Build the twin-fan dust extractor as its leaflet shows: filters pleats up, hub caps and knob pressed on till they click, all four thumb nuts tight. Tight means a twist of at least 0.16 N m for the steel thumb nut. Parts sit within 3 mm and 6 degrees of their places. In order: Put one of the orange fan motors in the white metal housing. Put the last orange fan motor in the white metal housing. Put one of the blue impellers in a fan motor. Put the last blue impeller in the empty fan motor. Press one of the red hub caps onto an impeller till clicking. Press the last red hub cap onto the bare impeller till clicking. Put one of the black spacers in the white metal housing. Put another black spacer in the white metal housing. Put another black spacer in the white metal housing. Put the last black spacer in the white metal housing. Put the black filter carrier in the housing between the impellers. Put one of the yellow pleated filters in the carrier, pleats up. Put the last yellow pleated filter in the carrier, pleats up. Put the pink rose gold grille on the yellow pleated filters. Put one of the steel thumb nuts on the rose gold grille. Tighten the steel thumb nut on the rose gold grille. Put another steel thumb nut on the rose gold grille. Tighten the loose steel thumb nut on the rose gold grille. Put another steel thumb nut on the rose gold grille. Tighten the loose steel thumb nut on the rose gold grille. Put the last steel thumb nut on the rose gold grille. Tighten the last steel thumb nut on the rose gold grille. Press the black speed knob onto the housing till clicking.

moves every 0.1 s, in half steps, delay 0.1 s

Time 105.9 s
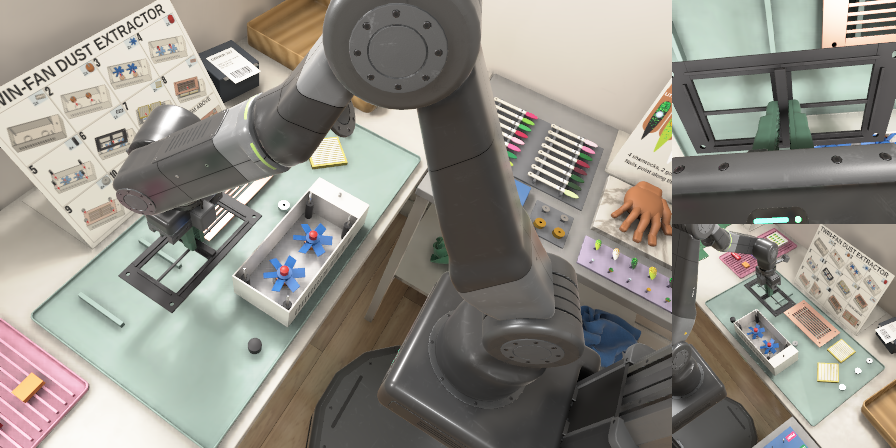C555 R467669355500600500552500585009e522542326

R607498521
R605498521
R601498519
R588500516
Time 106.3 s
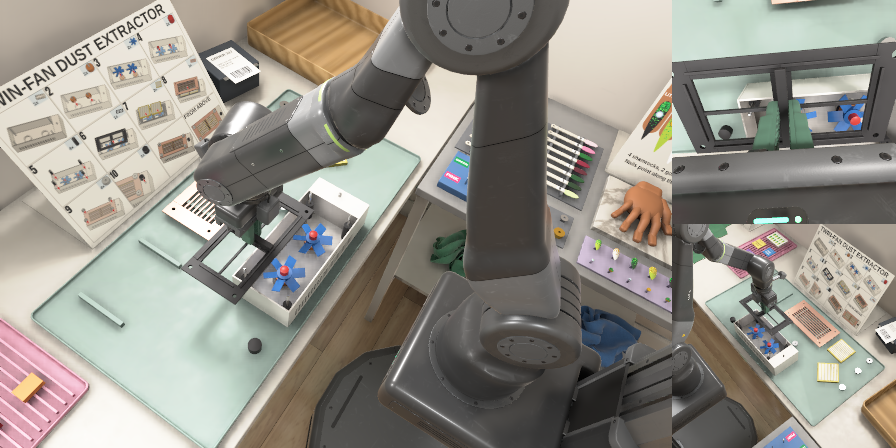C555 R490669359500600500552500585009e534535328

R572502513
R554502511
R538500507
R518498502
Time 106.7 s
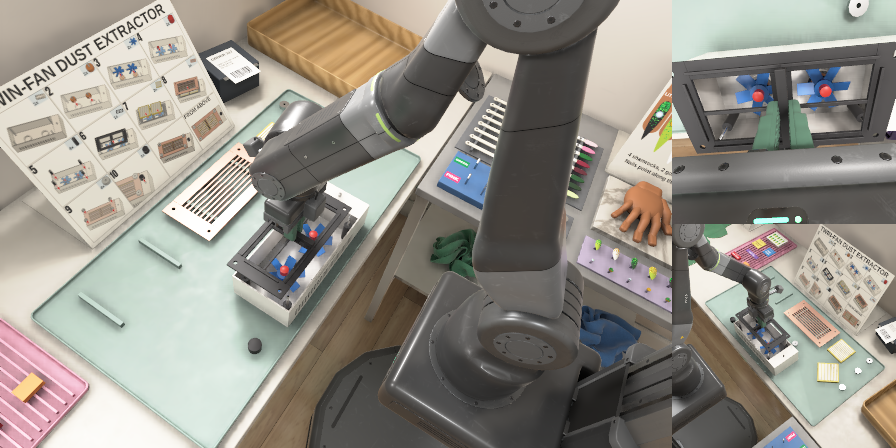C555 R506670362500600500553500585009e542532330

R506498500
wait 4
R501500498
hold
hold
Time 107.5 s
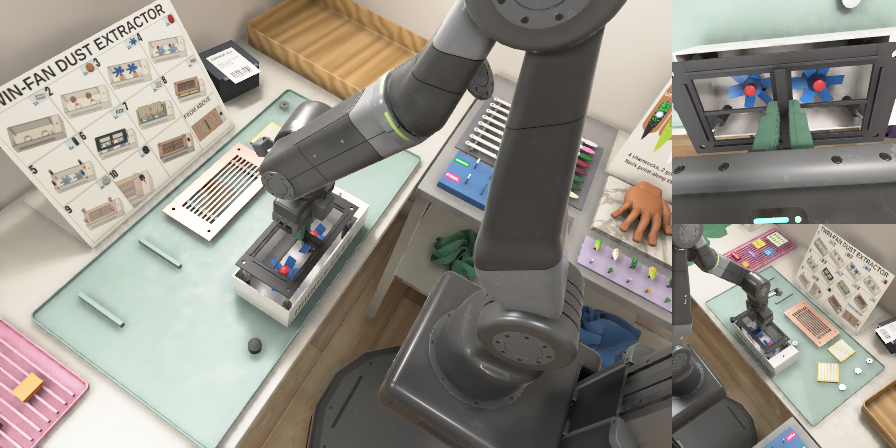C555 R508670362500600500553500585009e543531330

hold
R500512500
R500526500
R500528500
R503520499
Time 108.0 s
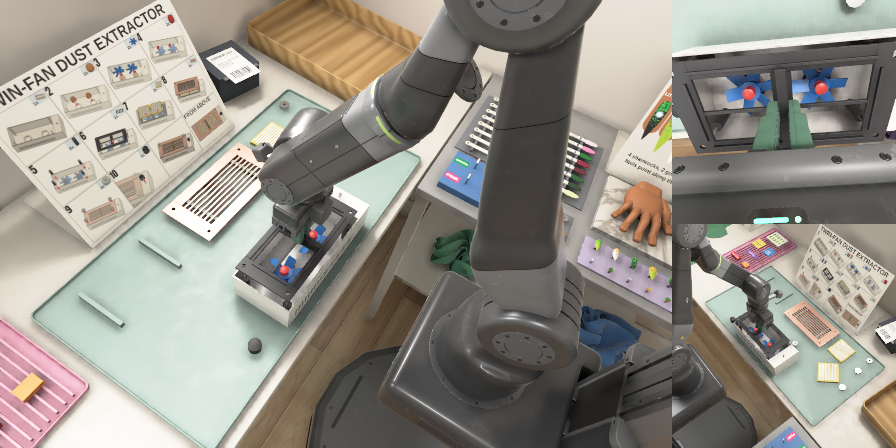C555 R508673362500600500553500585009e540533331

R503510499
hold
hold
hold
R500514500
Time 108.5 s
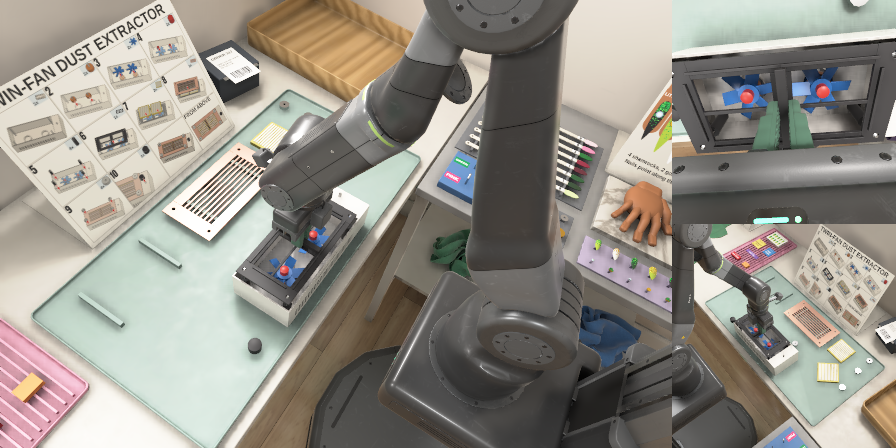C555 R508676362500600500553500585009e537534332

R500530500
R502534501
R502528501
R501518498503500499500
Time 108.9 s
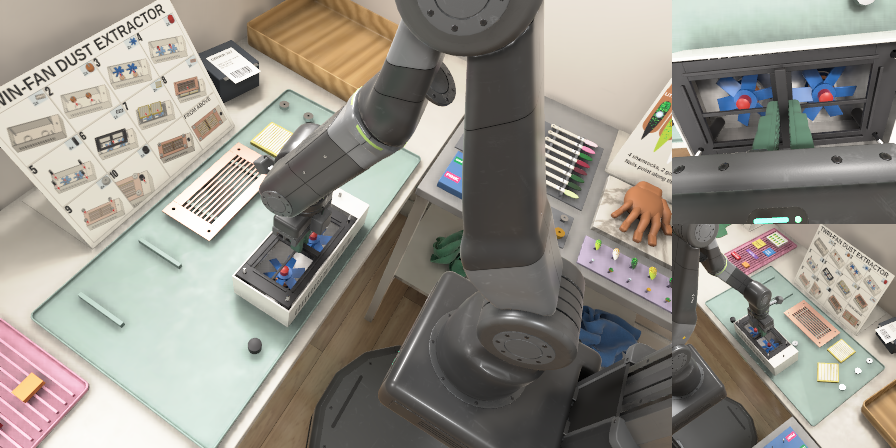C555 R508681363500600499553501585009e533537335

hold
hold
hold
R503500499500500500511
hold
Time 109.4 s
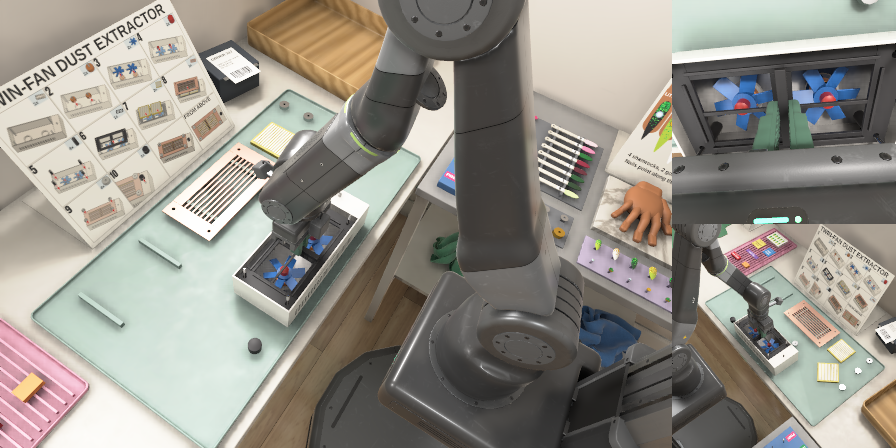C555 R508683362500600500553499585009e531538335

hold
hold
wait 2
R500480500
R500460500
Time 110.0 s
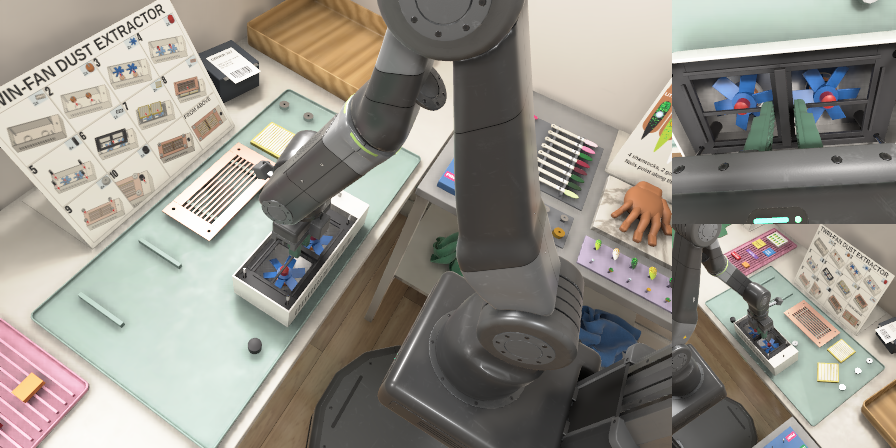C555 R508682362501600500553499585020e530538335

R503444503500494500500
R504438512500488500540
R507450534500484500540
R510468556500480500540
